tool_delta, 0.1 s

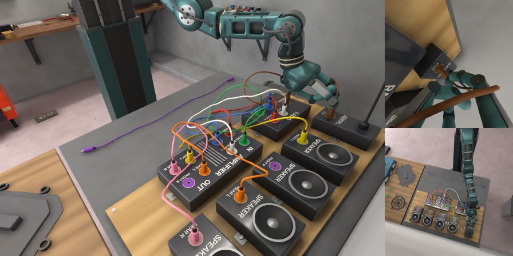R 355 348 513, 71 59 -39, 51 -81 -29, 16, tips 0 29 106, 8 5 149, -8 5 149. Base. Camera 436, -5 61 79, 100 8 0

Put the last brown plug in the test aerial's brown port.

R500483510502500500498t500500500i484491490m516491490
